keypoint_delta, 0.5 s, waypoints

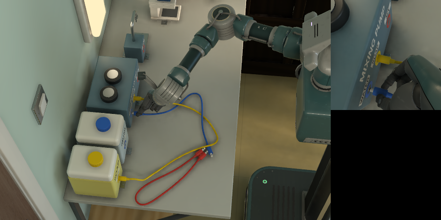R -166 1680 1049, -60 73 -32, 14 49 86, 1, tips 17 36 123, 16 59 125, 7 45 63, -10 43 56, -22 42 51. Base. Camera 1736, -4 85 53, 100 4 0

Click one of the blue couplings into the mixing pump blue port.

R492498500499502503498497496t505531485i507469484m500500500r500500500l500500500 B500500500
